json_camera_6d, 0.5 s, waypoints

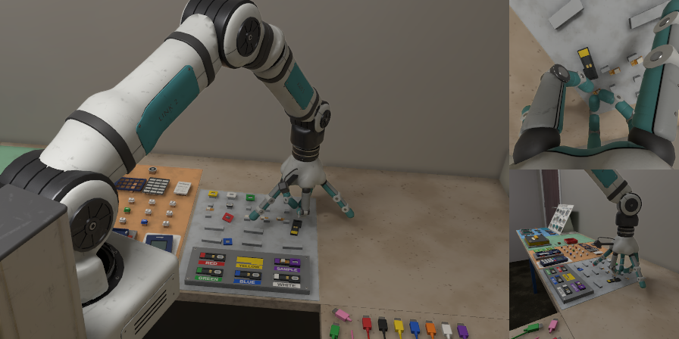R 103 96 1353, -5 85 52, -11 -53 84, 13, tips 0 -15 132, 111 -36 131, 9 12 132, -8 12 132, -112 -37 129. Base. Camera 822, 4 -85 -53
{"arm": {"position": [0.103, 0.096, 1.353], "rotation": [-0.993, 0.012, -0.120, -0.108, -0.526, 0.844], "gripper": 0.013, "thumb": [0.000, -0.015, 0.132], "index": [0.111, -0.036, 0.131], "middle": [0.009, 0.012, 0.132], "ring": [-0.008, 0.012, 0.132], "little": [-0.112, -0.037, 0.129]}, "base": [0.000, 0.000, 0.000]}

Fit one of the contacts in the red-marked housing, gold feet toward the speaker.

{"arm": {"position": [0.121, 0.087, 1.371], "rotation": [-0.993, 0.018, -0.119, -0.110, -0.528, 0.842], "gripper": 0.014, "thumb": [0.000, -0.016, 0.132], "index": [0.113, -0.037, 0.129], "middle": [0.009, 0.012, 0.132], "ring": [-0.010, 0.013, 0.132], "little": [-0.112, -0.037, 0.129]}, "base": [0.000, 0.000, 0.000]}
